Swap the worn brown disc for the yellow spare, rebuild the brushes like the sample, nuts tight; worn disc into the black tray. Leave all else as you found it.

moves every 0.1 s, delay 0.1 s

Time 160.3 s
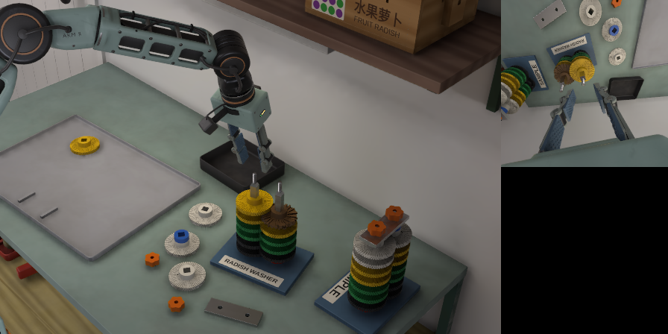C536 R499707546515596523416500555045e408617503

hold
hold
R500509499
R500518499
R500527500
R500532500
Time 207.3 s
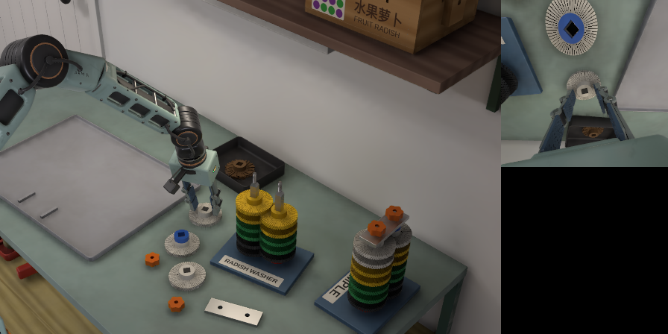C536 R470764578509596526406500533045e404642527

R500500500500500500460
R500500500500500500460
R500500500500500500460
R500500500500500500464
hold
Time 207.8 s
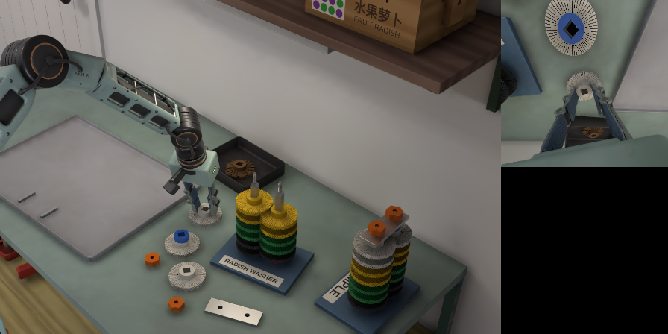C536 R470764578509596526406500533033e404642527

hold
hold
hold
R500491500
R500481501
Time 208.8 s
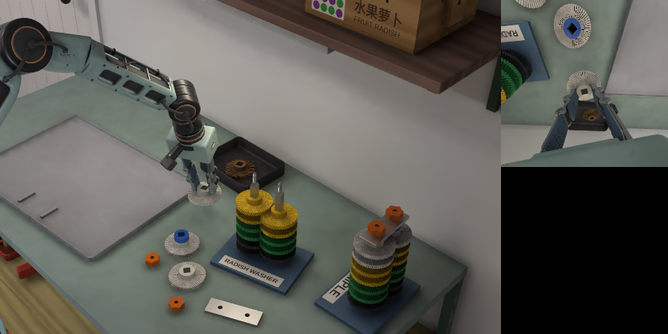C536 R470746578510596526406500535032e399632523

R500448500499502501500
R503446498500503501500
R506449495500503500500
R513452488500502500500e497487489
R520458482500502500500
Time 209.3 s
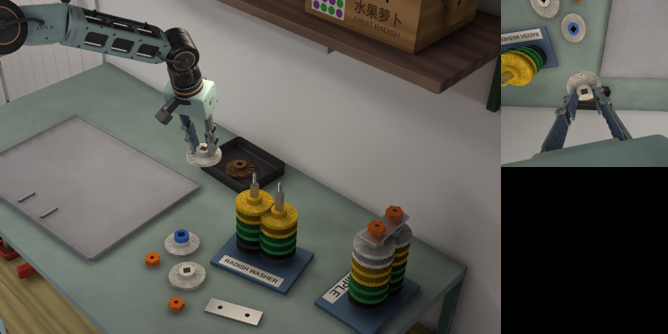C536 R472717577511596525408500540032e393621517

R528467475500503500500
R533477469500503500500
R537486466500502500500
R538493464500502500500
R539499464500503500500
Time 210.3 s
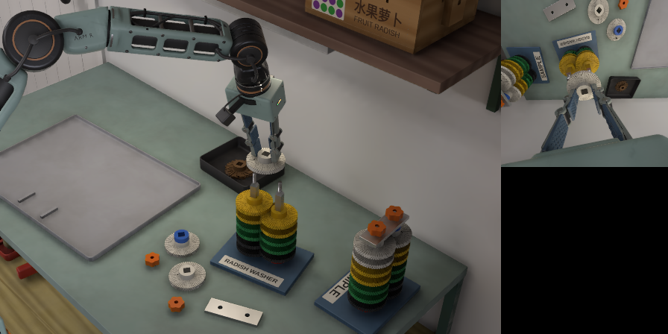C536 R507701544513596524412500548032e414622505

R510509491
R503507497
R500504499
hold
R500501500
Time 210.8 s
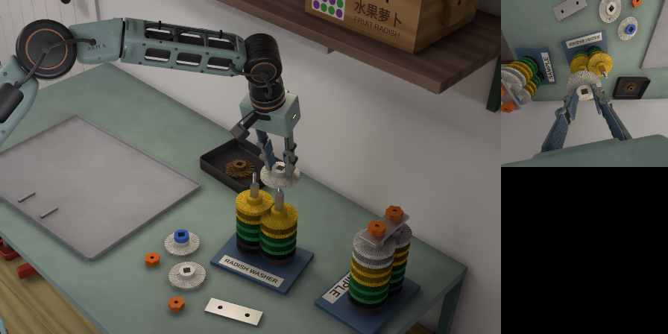C536 R512705539514596524412500548032e418624503

hold
hold
hold
R500506500500500501500
R500513500
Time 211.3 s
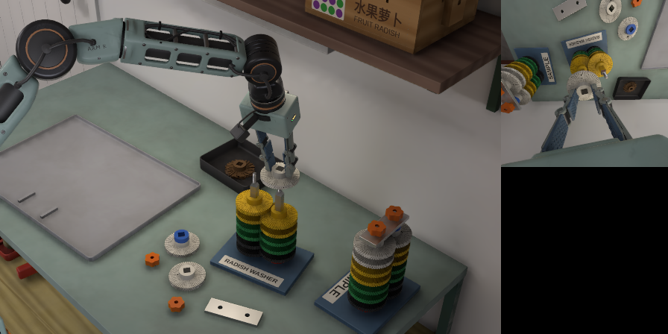C536 R512705539514596524412500548032e418624503

R500518500
R500518500
R500519499
R500518500e500507506
R500514500
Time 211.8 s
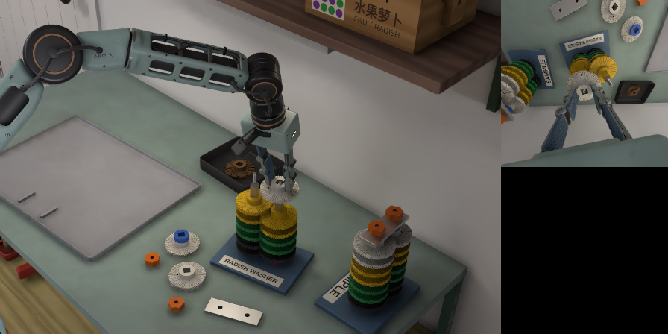C536 R512715539513596524412500548032e420627505

R499509500
R500504500
R500502500
hold
hold
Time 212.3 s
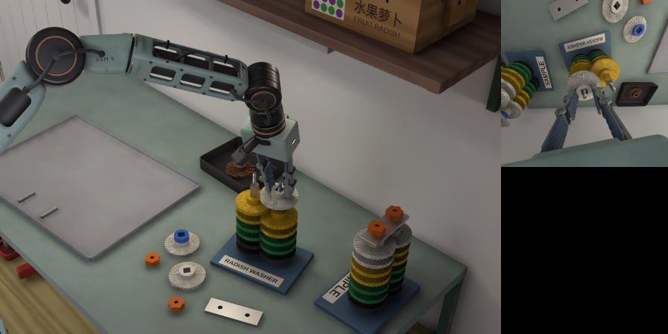C536 R512719539513596524412500548032e420629506

hold
R500506500
R500513500
R500516500
R500514500500501500500
R500510500
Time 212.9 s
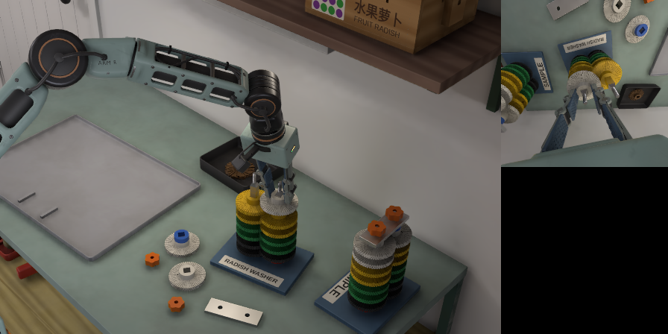C536 R512723539513596524412500548032e421630507

R500506500
R500503500
hold
hold
R500502500500500500513
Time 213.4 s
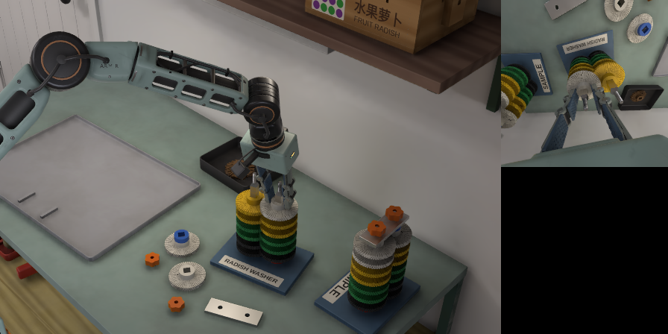C536 R512726539513596524413500549032e421631507

hold
hold
hold
hold
hold
R500492500
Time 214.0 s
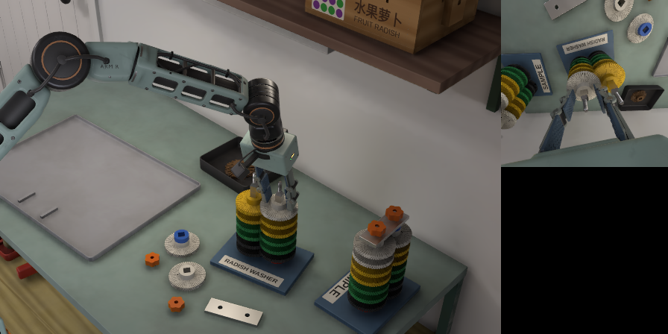C536 R512727539513596524413500549045e421631507

R500484500
R500476500
R500471500
R500468500
R497469501500499500500
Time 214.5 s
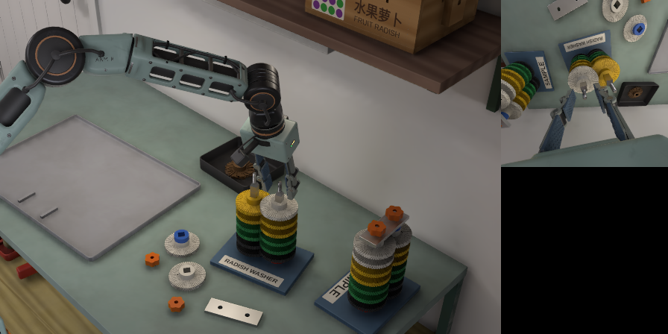C536 R512717539514596524413500549045e419628506

R486472504500496500500
R472478507500492500500
R459486511500491500500
R451495513500490501500
R449500513499490501500
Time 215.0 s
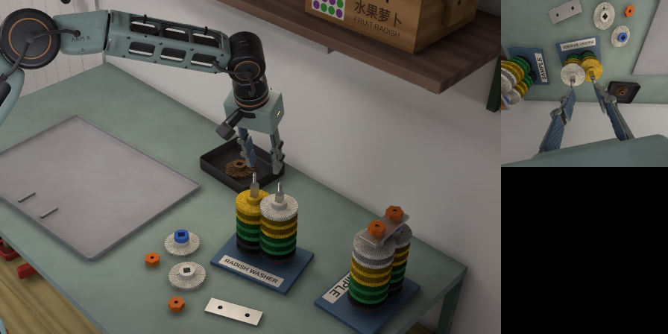C536 R502704541512596526409500541045e410618503

R450501513499490500500
R448504513500490500500
R448509513500490501500
R453519512499490501500
R459529511499490501500e486497503
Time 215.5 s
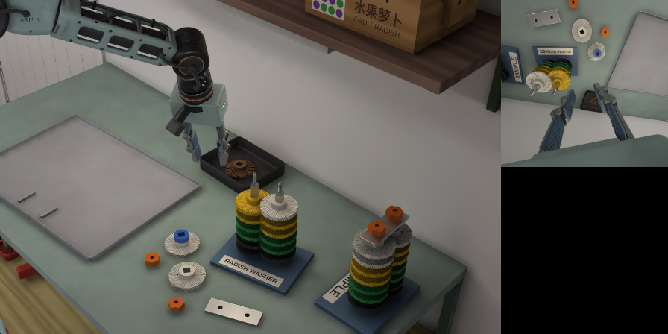C536 R474706548507596527403500523045e393607500

R469539508500490501500e496504508
R479546505500490501500
R488552502500490500500
R494553501500490500500
R498553500500490500500
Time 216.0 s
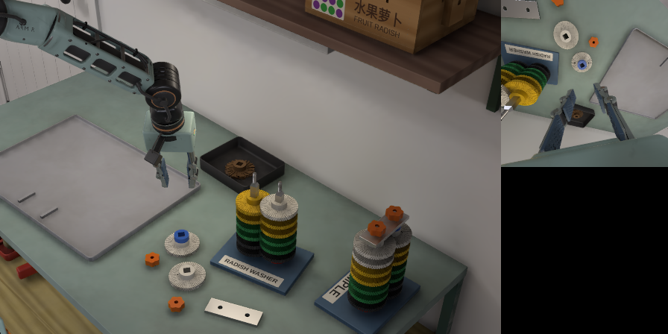C536 R458728552501596528400500504045e393609504

R500550499500491500500
R500540499500493500500
R500530499500495500500
R500517500
R500509500
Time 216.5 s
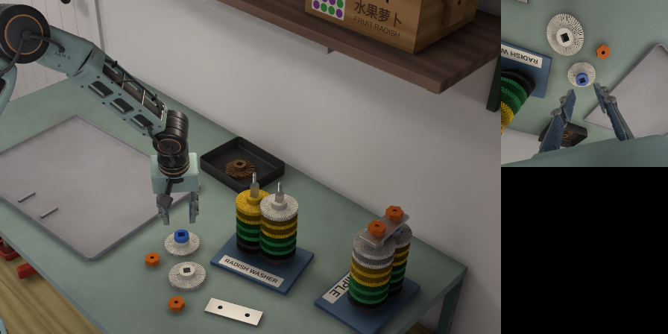C536 R458751552497596527401500489045e404620510

R500504500
R500502500
R500501500
hold
hold
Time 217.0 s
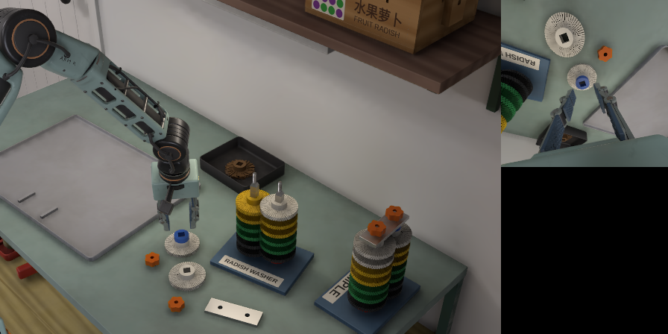C536 R458754552497596527401500488045e406622511

R501506499
R501513499
R501519499
R500520499
R500516499
R500510500
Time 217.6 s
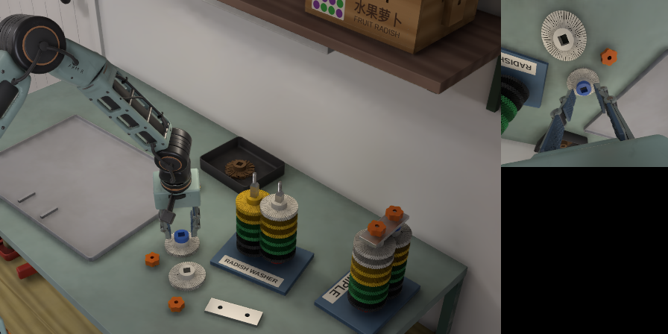C536 R458761552497596527401500488045e409626512

R500505500
R500503500
hold
hold
R500500499500499500460
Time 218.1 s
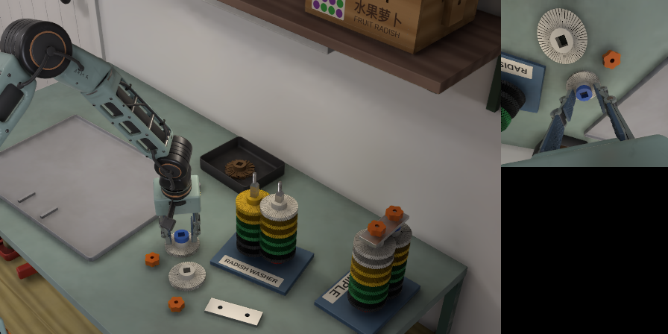C536 R458764552497596528401500488045e411628513

R500500499500499500460
R500500500500500500460
R500500501500500500466
hold
hold
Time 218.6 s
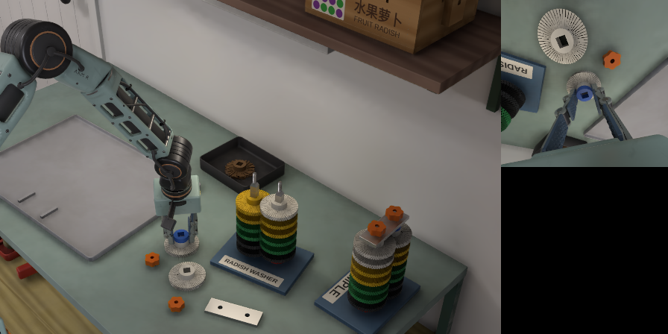C536 R458764552496596528401500488033e411628513

hold
hold
R500491500500501500500
R500479500500502500500
R500464500500506500500
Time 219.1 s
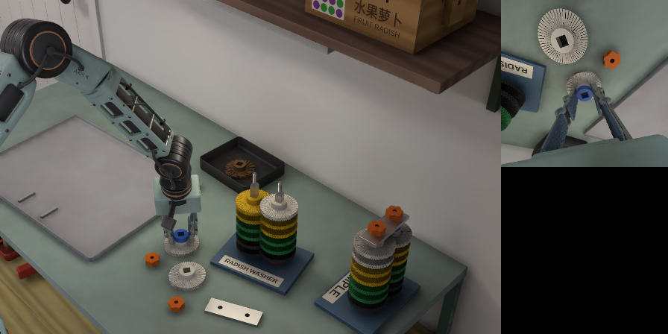C536 R458763552497596528401500488032e410627512

R500453500500509500500
R500445501500512500500
R499444500500513501500
R500445501500512501500
R502446501500512500500
